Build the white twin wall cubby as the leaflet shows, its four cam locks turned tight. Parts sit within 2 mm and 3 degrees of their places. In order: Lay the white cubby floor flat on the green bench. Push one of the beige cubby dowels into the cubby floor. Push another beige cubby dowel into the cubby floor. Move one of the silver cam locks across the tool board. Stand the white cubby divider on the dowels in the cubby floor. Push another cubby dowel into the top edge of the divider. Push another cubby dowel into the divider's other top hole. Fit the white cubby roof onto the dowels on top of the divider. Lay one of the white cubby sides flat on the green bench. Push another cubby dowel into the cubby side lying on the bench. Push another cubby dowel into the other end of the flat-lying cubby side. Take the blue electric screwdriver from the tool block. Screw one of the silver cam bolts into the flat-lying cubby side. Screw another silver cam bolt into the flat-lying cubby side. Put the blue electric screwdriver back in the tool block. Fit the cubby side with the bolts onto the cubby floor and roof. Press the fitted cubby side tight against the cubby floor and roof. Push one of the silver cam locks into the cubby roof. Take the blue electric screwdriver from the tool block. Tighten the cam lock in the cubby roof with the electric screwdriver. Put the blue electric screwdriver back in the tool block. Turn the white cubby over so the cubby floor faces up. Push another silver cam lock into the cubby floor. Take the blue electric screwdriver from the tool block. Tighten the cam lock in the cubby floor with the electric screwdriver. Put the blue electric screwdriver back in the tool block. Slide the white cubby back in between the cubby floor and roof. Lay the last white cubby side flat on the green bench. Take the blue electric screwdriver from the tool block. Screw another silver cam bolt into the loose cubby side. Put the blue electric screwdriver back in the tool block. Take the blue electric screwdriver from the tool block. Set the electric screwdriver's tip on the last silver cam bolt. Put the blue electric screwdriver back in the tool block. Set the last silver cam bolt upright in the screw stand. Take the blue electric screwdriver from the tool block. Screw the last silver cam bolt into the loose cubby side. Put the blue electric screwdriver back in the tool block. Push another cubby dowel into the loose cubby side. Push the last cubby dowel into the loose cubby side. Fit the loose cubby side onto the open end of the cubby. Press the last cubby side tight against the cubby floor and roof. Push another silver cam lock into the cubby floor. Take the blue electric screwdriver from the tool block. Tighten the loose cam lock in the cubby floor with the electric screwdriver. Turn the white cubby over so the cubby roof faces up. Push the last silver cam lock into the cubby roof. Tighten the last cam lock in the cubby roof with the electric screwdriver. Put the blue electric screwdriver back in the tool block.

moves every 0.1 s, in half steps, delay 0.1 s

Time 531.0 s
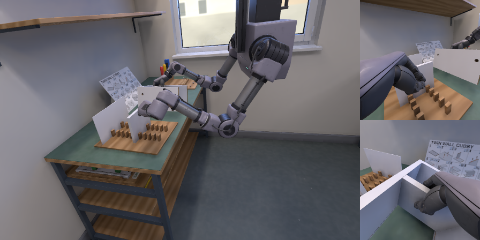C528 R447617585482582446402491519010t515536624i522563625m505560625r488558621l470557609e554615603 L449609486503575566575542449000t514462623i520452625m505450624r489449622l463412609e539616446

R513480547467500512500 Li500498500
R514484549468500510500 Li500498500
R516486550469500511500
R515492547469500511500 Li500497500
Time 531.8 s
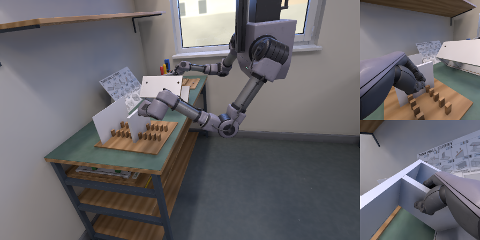C528 R453612603472547416404486524010t515536624i522563625m505560625r488557621l470557609e572597632 L449609486503575566575542449000t514461623i520452625m505450624r489449622l463412609e539616446

R514510545471500507500 Li500498500
R508508527482500506500
R502504510
R498502499497500501500 Li500497500
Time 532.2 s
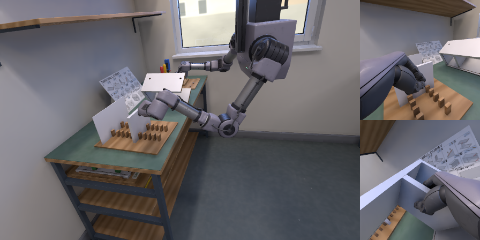C528 R455612610470532410405485527010t515536624i522562625m505560625r488558621l470557609e573593635 L449609486503575566575542449000t514462623i520452625m505450624r489449622l463412609e539616446

Li500497500
Li500497500
R499504502 Li500498500
R507510520496500500500 Li500498500
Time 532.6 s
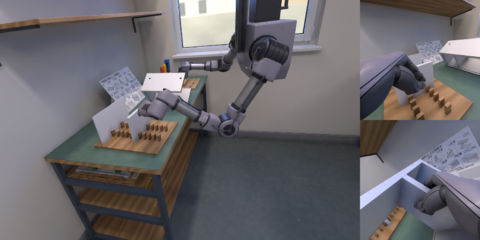C528 R455612610470531410405485527010t515536624i522562625m505560625r488558621l470557609e573593634 L449609486503575566575542449000t514461623i520452625m505450624r489449622l463412609e539616446

R514518540490500502500
R516524550490500502500 Li500497500
R514524545492500503500 Li500497500
R511524531495500502500 Li500497500
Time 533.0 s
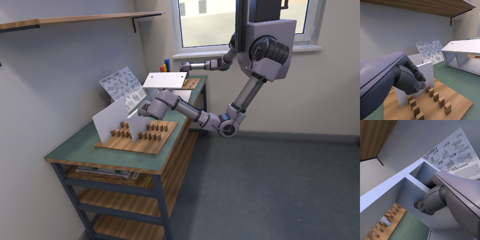C528 R458615619469525408405485528010t515536624i522562624m505560625r488558621l470557609e572591636 L449609486503575566575542449000t514462623i520452625m505450624r489449622l463412609e539616446

R509522521 Li500498500
R508520518498498499500 Li500498500
R507516520497498501500t505535482m500488494r501493497
R505512524 Li500497500
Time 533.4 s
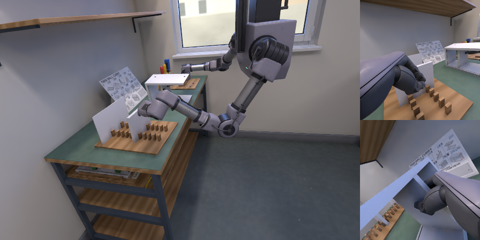C528 R460619624469522407405485528010t515536624i522562624m505560625r488558622l470557609e570592635 L449609486503575566576542449000t514462623i520452625m505450624r489449622l463412609e539616446

R504510521499500502500 Li500497500
R497504503 Li500497500
R488500482 Li500497500
R483500469 Li500498500
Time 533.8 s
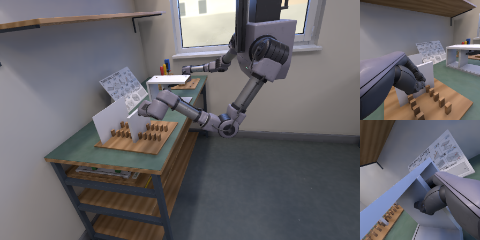C528 R460621627469520407406484529010t515536624i522562624m505560625r488557621l470557609e569593634 L449609486503575566575542449000t514461623i520452625m505450624r489449622l463412609e539616446

R481502462 Li500498500
R481500462
R481500466
R481500466 Li500497500
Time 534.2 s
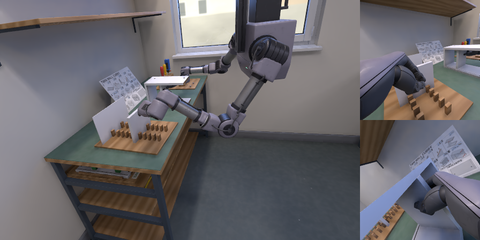C528 R457621619469520407405484528010t515536624i522562624m505560625r488557621l470557609e568596631 L449609486503575566575542449000t514462623i520452625m505450624r489449622l463412609e539616446

R483500467 Li500497500
R489500478 Li500497500
Li500498500
Li500498500
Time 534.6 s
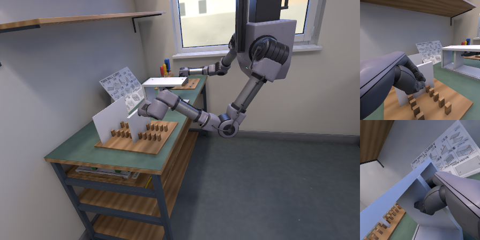C528 R454621614469520407405484528010t515536624i522562624m505560625r488557621l470557609e567598629 L449609486503575566575542449000t514461623i520452625m505450624r489449622l463412609e539616446

R498500499
Li500497500
R498504499t504528487i499486495m500491495r500496498 Li500497500
Rt501510497i500495499m500497499r500498499 Li500497500
Rt499500500i500501500m500501500r500501500 Li500497500
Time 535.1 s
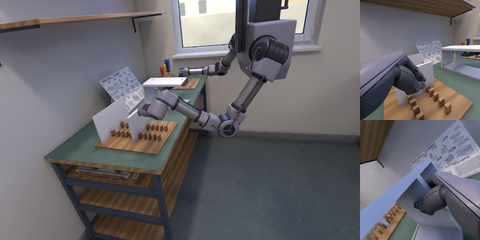C528 R454621614469520407405484528011t515535624i522562624m505560625r488558621l470557609e567599629 L449609486503575566575542449000t514461623i520452625m505450624r489449622l463412609e539616446

Rt499500500l500501500 Li500498500
Rt500500499i500501500m500501500r500501500l500502500 Li500498500
Rt500500499i500501500m500501500r500501500
Rt500498499i500503500m500503500r500503500l499504500
R500500500t499492500i501508500m500506500r499509500l499507500 Li500497500
Rt500487500i501511501m500509500r499510500l498509500 Li500497500
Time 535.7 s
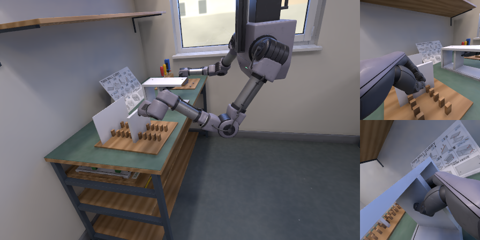C528 R454622614469521407405484528017t515532624i522565624m505563625r488560621l469560609e567599629 L449609486503575566575542449000t514462623i520452625m505450624r489449622l463412609e539616446

Rt500487500i501512501m500510500r499510500l497513500 Li500497500
Rt500493500r499508500 Li500498500
Ri500503500l499507500 Li500498500
hold
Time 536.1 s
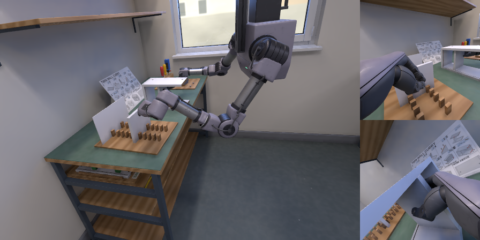C528 R454622614469521407405484528041t515519624i523578625m505573625r487572622l466573609e567599629 L449609486503575566575542449000t514462623i520452625m505450624r489449622l463412609e539616446

Ri500498500 Li500497500
Ri500497500 Li500497500
Ri500497500 Li500497500
Li500498500
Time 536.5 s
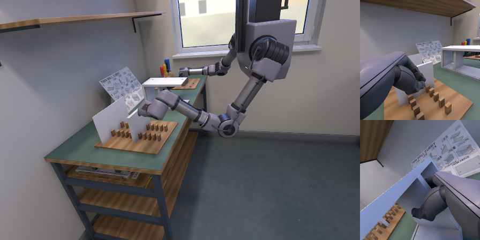C528 R454622614469521407405484528040t515519624i523575625m505574625r487574622l466575609e567599629 L449609486503575566575542449000t514461623i520452625m505450624r489449622l463412609e539616446

R503498503i500499500 Li500498500
R510494524
R516490545 Li500497500
R519488558 Li500497500
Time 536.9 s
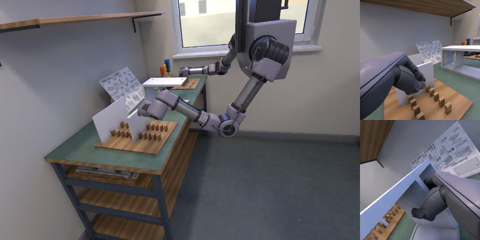C528 R456620619469521407405484529040t515519624i523574625m505574625r487574622l466575609e568596631 L449609486503575566575542449000t514462623i520452625m505450624r489449622l463412609e539616446

R519488558 Li500497500
R517488553 Li500497500
R514490545 Li500498500
R511492531 Li500498500
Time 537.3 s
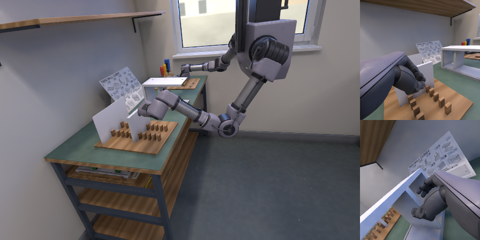C528 R459618630469521407405484528040t515519624i523574625m505574625r487574622l466575609e567591635 L449609486503575566575542449000t514461623i520452625m505450624r489449622l463412609e539616446

R508496518
hold
R499500502 Li500497500
Li500497500
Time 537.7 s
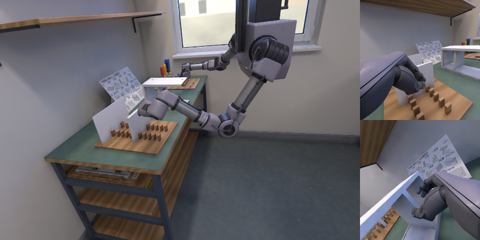C528 R460617633469521407405484528040t515519624i523574625m505574625r487574622l466575609e567590635 L449609486503575566575542449000t514462623i520452625m505450624r489449622l463412609e539616446

Li500497500
Li500498500
Li500498500
hold
Li500497500
Li500497500
Rt500497501i500504501m500496498r500499500 Li500497500
Rt500487502i501514502m500483487r501489495l501494499 Li500498500
Rt500477501i502521501m500471467r502470476l505476490 Li500498500
Rt500473498i502525498m500476458r502468457l507463469
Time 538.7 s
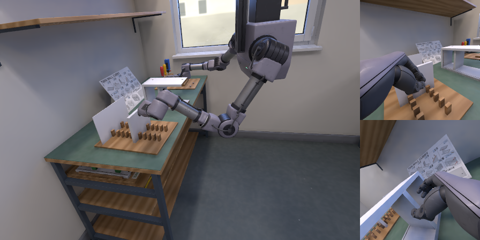C528 R460617632469521407405484528046t515512626i524583627m505563618r487567619l467571609e567590635 L449609486503575566575542449000t514462623i520452625m505450624r489449622l463412609e539616446

Ri502518497m500487464r501480453l505472458 Li500497500
Rm500498484r500494472l502488463 Li500497500
Rm500499493r500499489l500498482 Li500497500
Rm500500497r500500495l500500493 Li500497500
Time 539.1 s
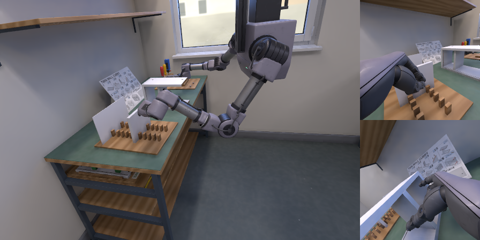C528 R460617633469521407405484528070t515489623i526605625m505544578r489540570l473538565e567590635 L449609486503575566575542449000t514461623i520452625m505450624r489449622l463412609e539616446

Rm500500497l500500496 Li500498500
Li500498500
hold
hold
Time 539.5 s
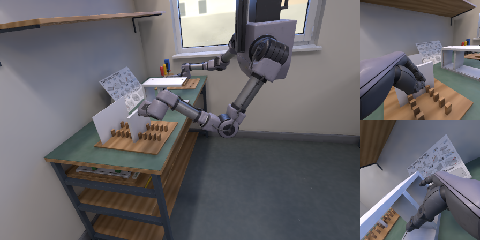C528 R460617633469521407405484528071t515488623i526605624m505544575r489540566l473538559e567590635 L449609486503575566575542449000t514461623i520452625m505450624r489449622l463412609e539616446

Li500497500
Li500497500
Li500497500
Li500498500
Li500498500
R500490500t500506501i499494501
R500450500t500509501i499491501 Li500497500
R502410501t501512501i499489501 Li500497500
R501394503t500511499i499489500 Li500497500
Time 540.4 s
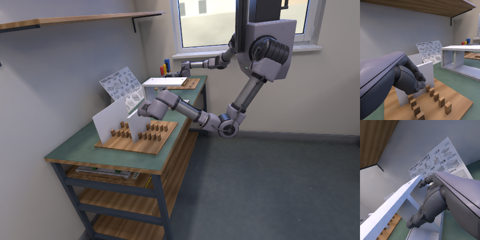C528 R460607632469521407405484529058t515497624i525596626m505544575r489540566l473538559e570585639 L449609486503575566575542449000t514461623i520452625m505450624r489449622l463412609e539616446

R500390500t500511494i499489495 Li500498500
R501392498t500511489i499489490 Li500498500
R501390498t500511485i499490486
R499390502t500510489i499491489 Li500497500
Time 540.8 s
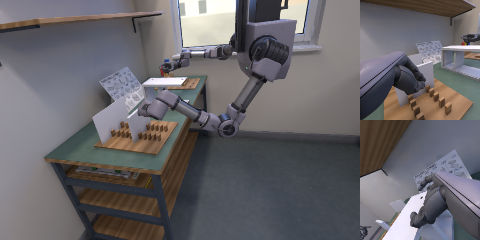C528 R460584632469521407405484528035t515512614i524581616m505544575r489540566l473538559e575569647 L449609486503575566575542449000t514462623i520452625m505450624r489449622l463412609e539616446

R499396502500500500500t500510494i499491493 Li500497500
R500410504502500496500t500511498i499490497 Li500497500
R502430510501500492500t500506499i499494499 Li500497500
R502476520503504486500t500503500i499495500 Li500498500
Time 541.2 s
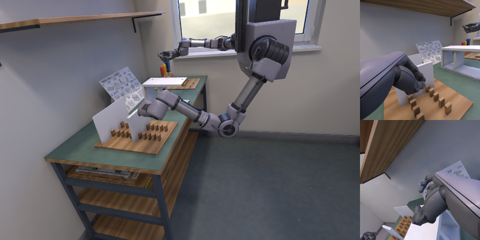C528 R460565634469523408405487528018t515524608i523569609m505544575r489540566l473538559e576555650 L449609486503575566575542449000t514461623i521452625m505450624r489449622l463412609e539616446

R503520529507506479500i499497500 Li500498500
R506558539509506473500
R510580545510508470500t500501500
R512588548512510466500t500499500 Li500497500
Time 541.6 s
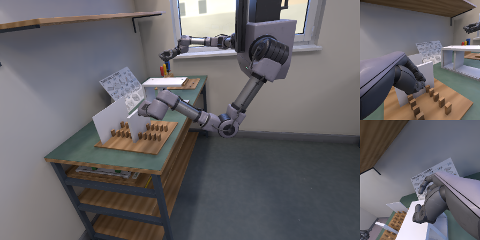C528 R461575642470534411406503533016t515525608i523567609m505544575r489540566l473538559e576557650 L449609486503575566575542449000t514462623i520452625m505450624r489449622l463412609e539616446

R515586552512512466500t501505498i500494498m500500498r500500498l500500499 Li500497500
R515580552511514468500t500501500i500499500m500500499r500500499l500500501 Li500497500
R518576551511516468500t501503499i500498499l500499500 Li500498500
R522574550511518468500t500500501i500503501m500500501r500500501l500500501 Li500498500
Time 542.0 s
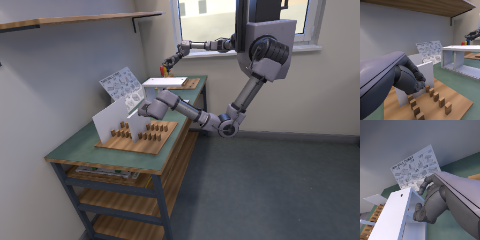C528 R465593653472548417413522543012t516527608i522564609m505544573r489540565l473537560e575562649 L449609486503575566575542449000t514461623i520452625m505450624r489449622l463412609e539616446

R524570551511518468500i500502501
R527566550513518469500 Li500497500
R527566550513520469500 Li500497500
R530560549512522470500 Li500497500
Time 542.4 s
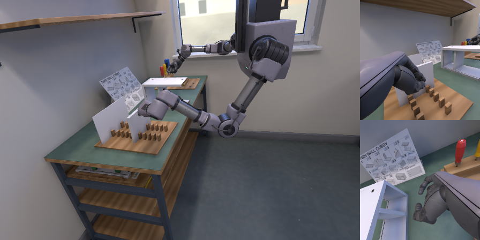C528 R471608664473561426426537557013t516527608i523566610m505544574r489540566l473538560e575566648 L449609486503575566575542449000t514461623i520452625m505450624r489449622l463412609e539616446

R531558550511522472500 Li500498500
R536554549511522472500 Li500498500
R536552549513524473500
R537548548513524475500 Li500497500
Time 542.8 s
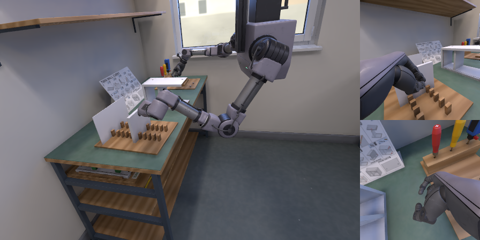C528 R478620676475573436446545571013t516527608i523566610m505544574r489540566l473538560e575570647 L449609486503575566575542449000t514462623i520452625m505450624r489449622l463412609e539616446

R539546546513524475500 Li500497500
R539542546514524476500 Li500497500
R540538545516526476500 Li500497500
R543534544516526476500 Li500498500
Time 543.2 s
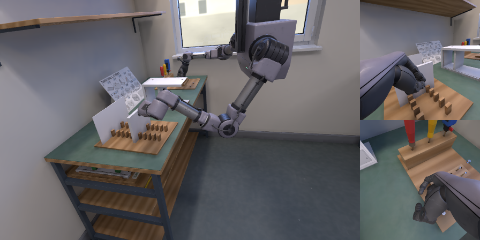C528 R487630686478583448469544584013t516527608i523566610m505544574r489540566l473538560e575574645 L449609486503575566575542449000t514461623i521452625m505450624r489449622l463412609e539616446

R543532542515526478500 Li500498500
R543530542517526479500
R545526542519526480500
R545522538519526480500 Li500497500
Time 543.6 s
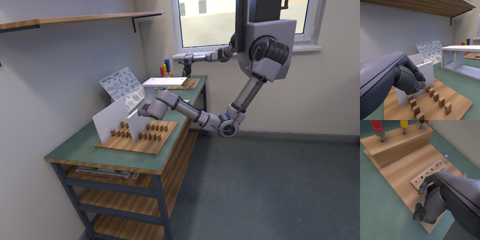C528 R496637696483591463492536593013t516527608i523566610m505544574r489540566l473538560e575578644 L449609486503575566575542449000t514462623i520452625m505450624r489449622l463412609e539616446

R545520538519526480500 Li500497500
R544516535520526482500 Li500497500
R545512534522524483500 Li500498500
R545508534522524483500 Li500498500
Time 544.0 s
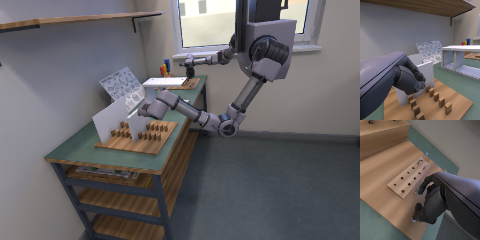C528 R506640705490597480515521597013t516527608i523566610m505544574r489540566l473538560e575582642 L449609486503575566575542449000t514461623i520452625m505450624r489449622l463412609e539616446

R542506530523524486500
R539504527522522488500 Li500497500
R535504521518518488500 Li500497500
R524502516513514490500 Li500497500
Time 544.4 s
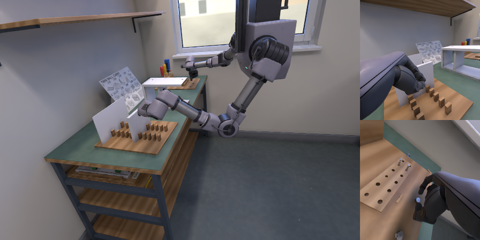C528 R515641712498600496531504595013t516527608i523566610m505544574r489540566l473538560e575586640 L449609486503575566575542449000t514461623i520452625m505450624r489449622l463412609e539616446

R511500509509508495500 Li500498500
Li500498500
R502502501
Li500497500
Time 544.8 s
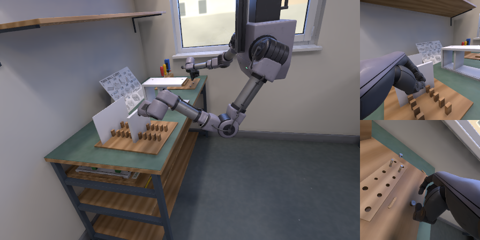C528 R517641713500600500535500594013t516527608i523566610m505544574r489540566l473538560e574587639 L449609486503575566575542449000t514462623i520452625m505450624r489449622l463412609e539616446

R500500500 Li500497500
Li500497500
Li500497500
Li500498500
Li500498500
R500504500
R500518500
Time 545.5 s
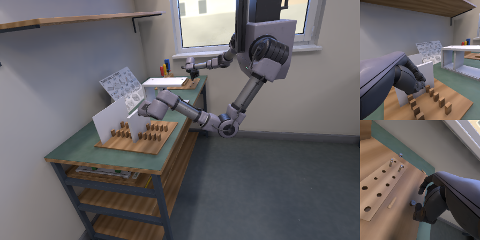C528 R517641713500600500535500594013t516527608i523566610m505544574r489540566l473538560e574587639 L449609486503575566575542449000t514462623i520452625m505450624r489449622l463412609e539616446

R500530500 Li500497500
R501532498 Li500497500
R500526500 Li500497500
R500520500 Li500498500
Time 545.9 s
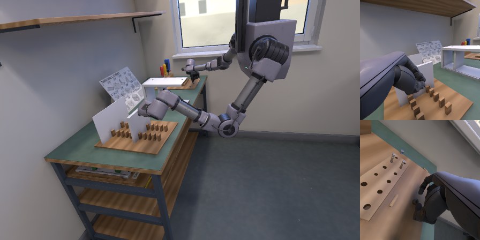C528 R517647713500600500535500594013t516527608i523566610m505544574r489540566l473538560e572591636 L449609486503575566575542449000t514461623i520452625m505450624r489449622l463412609e539616446

R500518500 Li500498500
hold
Li500497500
Li500497500
